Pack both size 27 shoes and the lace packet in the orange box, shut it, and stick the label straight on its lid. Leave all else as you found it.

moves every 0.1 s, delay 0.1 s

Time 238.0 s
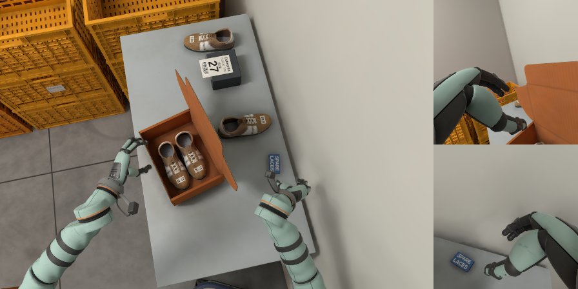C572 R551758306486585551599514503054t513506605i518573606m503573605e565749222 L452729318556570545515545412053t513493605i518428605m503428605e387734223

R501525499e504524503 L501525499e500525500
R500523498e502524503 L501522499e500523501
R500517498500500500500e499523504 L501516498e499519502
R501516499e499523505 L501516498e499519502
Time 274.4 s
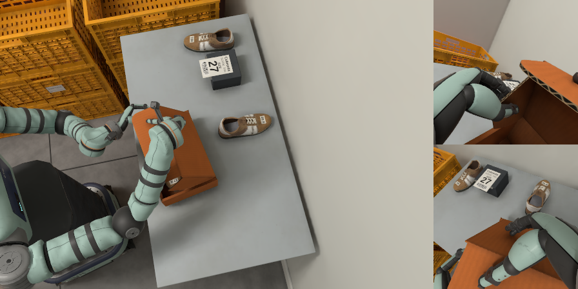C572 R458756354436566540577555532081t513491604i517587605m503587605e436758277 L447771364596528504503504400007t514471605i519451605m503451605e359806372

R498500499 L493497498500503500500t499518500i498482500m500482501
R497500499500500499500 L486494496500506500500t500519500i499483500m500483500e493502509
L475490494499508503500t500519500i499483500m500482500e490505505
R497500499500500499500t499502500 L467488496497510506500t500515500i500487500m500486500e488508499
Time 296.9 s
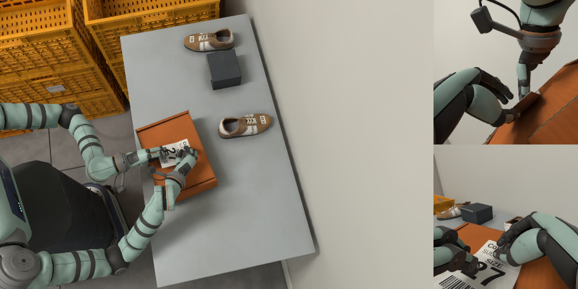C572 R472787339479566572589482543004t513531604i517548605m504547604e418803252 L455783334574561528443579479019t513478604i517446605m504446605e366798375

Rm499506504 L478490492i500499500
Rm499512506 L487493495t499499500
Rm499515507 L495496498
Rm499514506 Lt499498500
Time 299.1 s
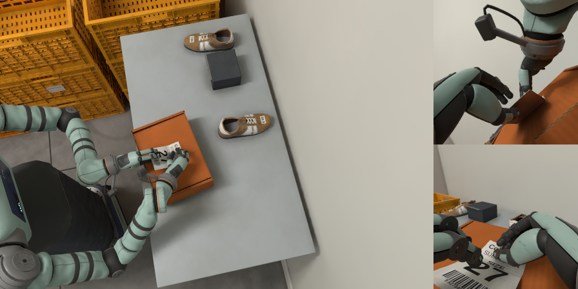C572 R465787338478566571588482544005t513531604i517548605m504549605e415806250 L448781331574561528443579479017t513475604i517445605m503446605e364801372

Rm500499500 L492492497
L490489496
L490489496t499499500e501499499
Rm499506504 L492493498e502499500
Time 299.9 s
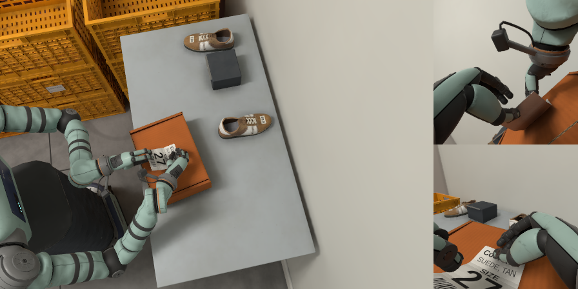C572 R465787337478567571588482544002t513531604i517548605m504543603e415806250 L444777330574561528443579479018t512476605i517445605m503446605e365801371

Rm499508504 L495499498
Rm499509505 L491500497
Rm499509505 L493500498
Rm499509505 L498499499
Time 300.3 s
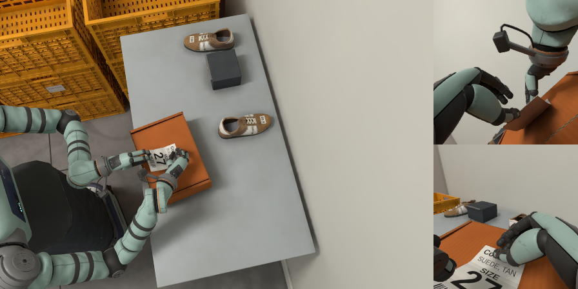C572 R465787337478567571588482544003t513531604i517548605m504545603e415806250 L442777329574561528443579479018t512476605i517445605m503446605e364802370

Rm499509504
Rm499507504
R499502501 L499498502
R495497500 L494495512
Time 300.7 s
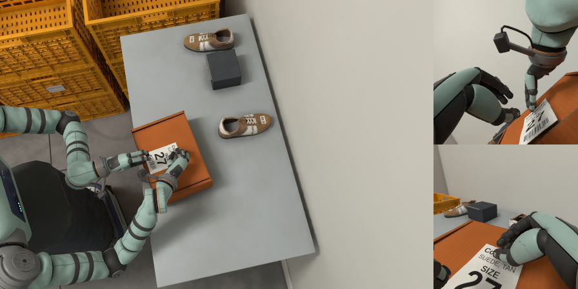C572 R465787337478566571588482544005t513531604i517548605m504549605e415806250 L442777328574561528443579479018t512476605i517445605m503446605e364803370

R489493498499501500500 L489493523
R474494492m499502501 L487493529e487499526
R462498487m500496498 L488494530e487496528
R471505489m501494497 L488494530e485497528
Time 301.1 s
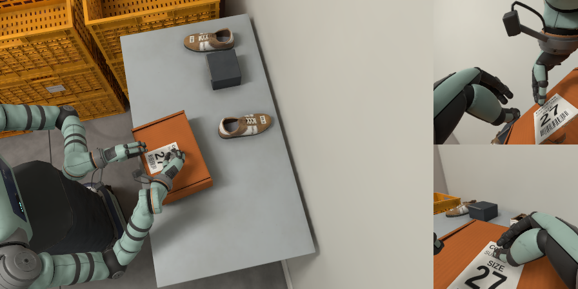C572 R460786336478567571588483543008t513531604i517548605m503554609e413808248 L438775337574561527442579479018t512476605i517445605m503446605e360803377

R487510495m501495497 L489496530e484497527
R496502499500500501500 L491497530
R495494499m500498499 L493497528
R484493494 L495498517
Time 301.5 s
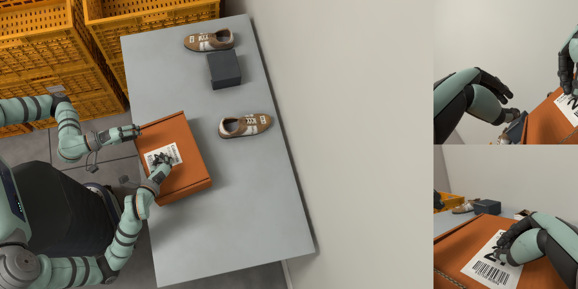C572 R452788332479567571589482543005t513531604i517548605m504549605e408811245 L434774350574561527443579479018t512476605i517445605m503446605e353802388

R473498489 L497498505
R478504491 L498498499
R491508496
R498506499
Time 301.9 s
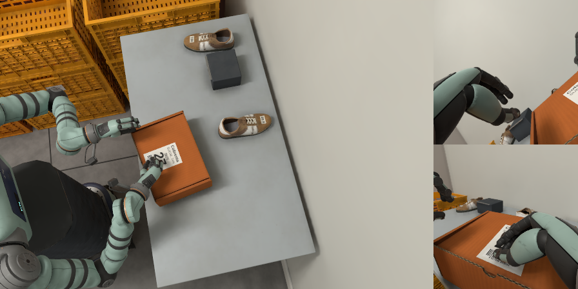C572 R444788329479567571589483543005t513531604i517548605m504548605e404814242 L432773354574561527443579479018t512476605i517445605m503446605e350801392

hold
hold
Rm499499501
R500502499t500496500i500504500m499503501 L499495501t500503500i500497500m500497500
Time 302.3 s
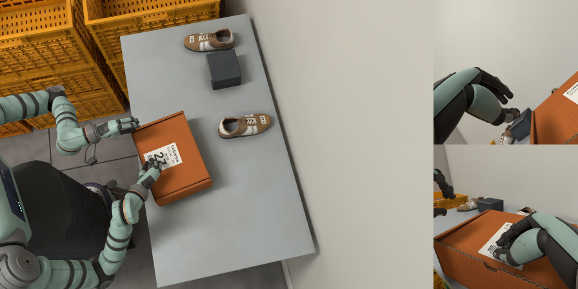C572 R443788329479567571589482543005t513531604i517548605m504549604e403814241 L432774355574561528443579479018t512476605i517445605m503446605e350801392

R504499493t500490500i500510500m499510501 L497480506t500509500i500492500m500491500e505493505
R508495486t500485500i500515500m499518500e504497492 L494467514t500514500i500487500m500486500e508488508
R510491482t500483500i500517500m499524499e506496490 L490468525t501514500i500486500m500486500e498487517
R509489481t500482500i500518500m500518499 L485477535e483488526
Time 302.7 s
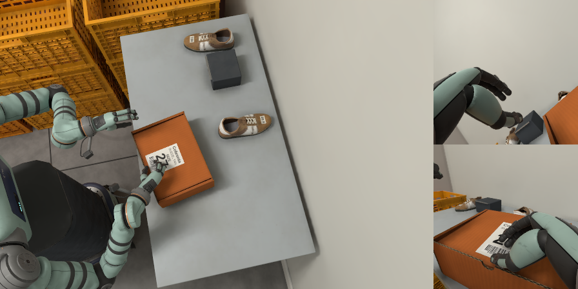C572 R446787325478567571589483543028t513520604i517559605m503561605e404814239 L431765359574561527442579478038t512486605i517435605m503435605e352799393

R508489482t500485500i500514500m500512500 L482483540e473487531
R508489482m501505501 L481485541e468485532
R508489482 L482486541t500501500e465483531
R509490482 L484486541e462481529
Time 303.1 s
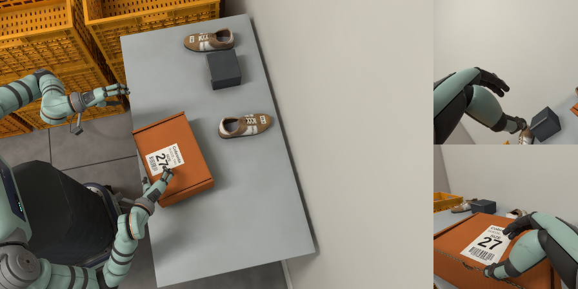C572 R450783317478567571589483543061t513503604i517576605m503577605e408811233 L423757377574561527443579479052t513493605i517429605m503428605e341793406

R509490481 L484487541e459479526
R508490482 L484487537e460479521
R504493489 L489491522e475487512
R501497496 L496496507e492496504
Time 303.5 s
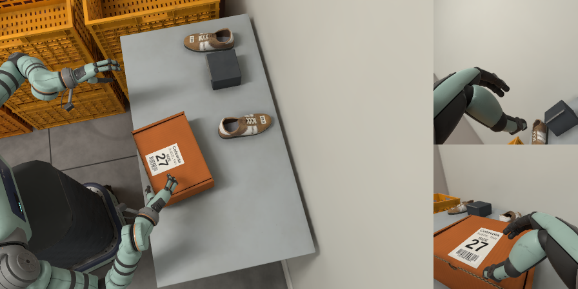C572 R454779310478567571589483543062t513502604i517576605m504577605e410808228 L417752393574561527443579479052t513493605i517428605m503428605e324783417

Le500501500
hold
hold
hold
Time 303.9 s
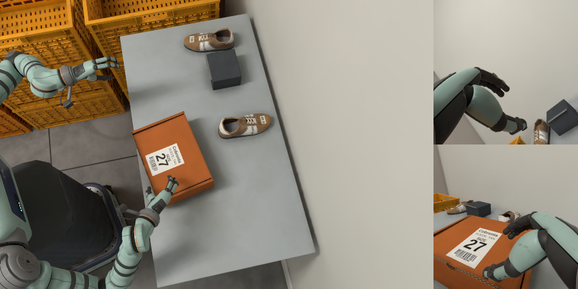C572 R454779309478567571589483543062t513502604i517576605m504577605e411807227 L417752394574561527443579479052t513493605i517428605m503428605e321782418

L498498499
L498499499
L498499499
hold
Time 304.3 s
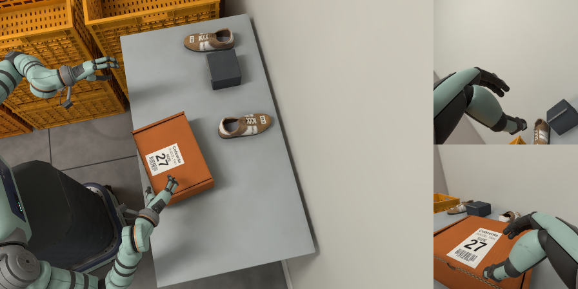C572 R454779309478567571589483543062t513502604i517576605m504577605e411807227 L416752394574561528443579478052t513493605i517428605m503428605e321782418

L499498499
hold
R504493493
R515484480
R522478471
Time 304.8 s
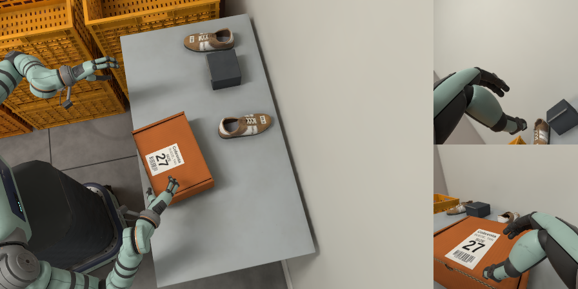C572 R456778307478567571589483543062t513502604i517576605m504577605e411806226 L416752394574561528443579478052t513493605i517428605m503428605e321782418

R524476469e516481485
R524476469e514482488
R524476469e514480488
R518481476
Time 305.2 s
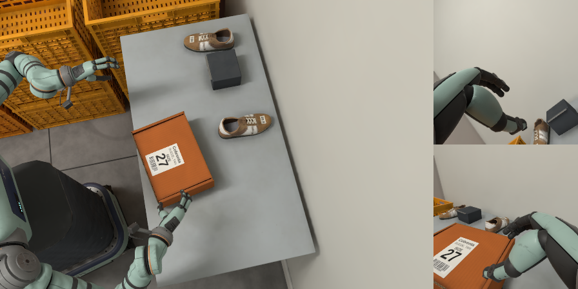C572 R467768294478567571589483543062t513502604i517576605m504577605e418798219 L416752394574561528443579478052t513493605i517428605m503428605e321782418

R508490489
hold
hold
hold
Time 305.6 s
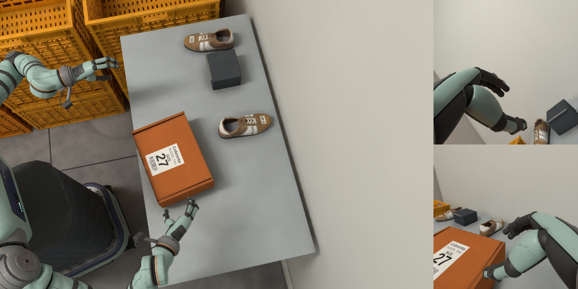C572 R471764289478567571589483543062t513502604i517576605m504577605e421793216 L416752394574561528443579478052t513493605i517428605m503428605e321782418

hold
hold
hold
hold
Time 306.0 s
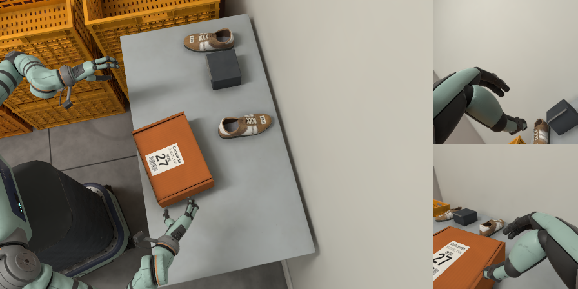C572 R471764289478567571589483543062t513502604i517576605m504577605e421793216 L416752394574561528443579478052t513493605i517428605m503428605e321782418

hold
hold
hold
hold
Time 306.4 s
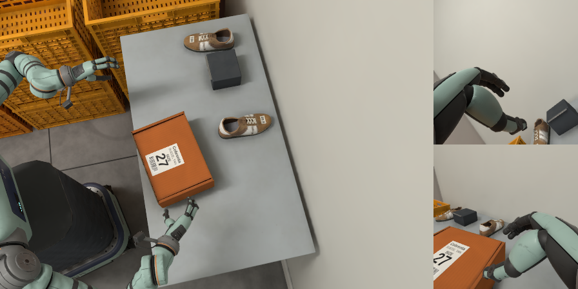C572 R471764289478567571589483543062t513502604i517576605m504577605e421793216 L416752394574561528443579478052t513493605i517428605m503428605e321782418

done
